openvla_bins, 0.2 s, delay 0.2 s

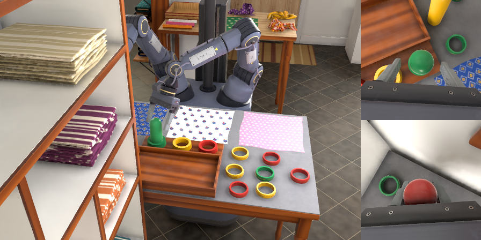R -392 38 1468, -45 83 33, -36 -51 78, 48. L -91 13 1498, -31 94 16, -76 -34 55, 84. Base. Camera 940, -2 -84 -55

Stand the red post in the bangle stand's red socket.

151 106 120 127 110 117 89 147 112 123 127 124 125 194 128 128 128
